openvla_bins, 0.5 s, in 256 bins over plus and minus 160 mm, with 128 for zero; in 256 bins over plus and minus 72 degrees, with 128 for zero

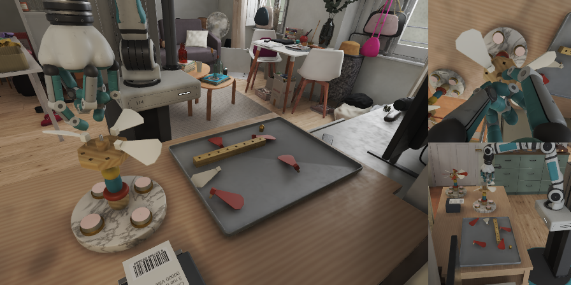R -215 -43 403, -5 88 48, 98 14 -17, 25, tips 0 29 98, 20 -7 147, 5 -15 115, -4 -17 114, -19 -6 147. Base. Camera 431, 3 -83 -56

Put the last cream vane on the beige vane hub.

206 125 166 138 110 110 50 128 128 128 128 128 128 128 128 128 128 128 128 128 128 128 128 128 128
